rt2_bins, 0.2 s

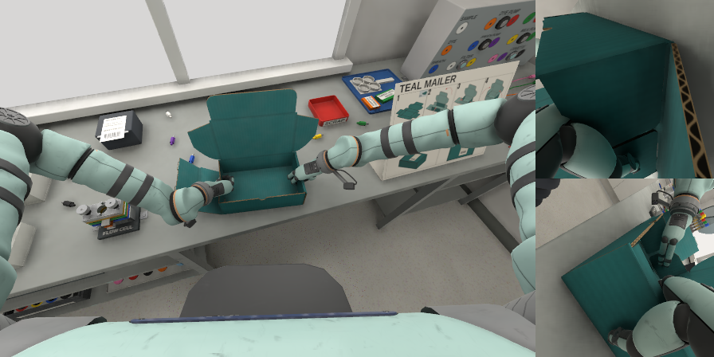R 437 -115 26, 25 6 -97, -12 99 3, 3, tips 13 36 103, 18 52 104, 4 52 105. L 442 132 32, 77 17 -61, -18 98 5, 0, tips 9 -33 103, 17 -42 105, 4 -42 104. Base. Head -1 55. Camera 89 -3 597, 53 -1 -85, -3 -100 0

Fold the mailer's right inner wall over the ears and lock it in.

0 126 130 129 136 101 127 255 126 121 136 128 132 131 128 129 129 128 128 128 128 128 128 255 128 128 128 128 128 128 128 128 128 128 128 128 128 128
